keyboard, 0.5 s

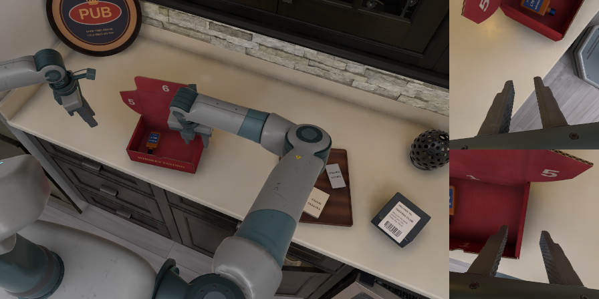R -96 1021 652, 4 98 17, 97 0 -23, 52. L -439 973 711, 10 99 7, 37 2 -93, 33. Base. Camera 1151, 0 85 52, 100 1 0

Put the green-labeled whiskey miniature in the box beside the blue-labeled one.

R> d144 f8 s9 q4 z7
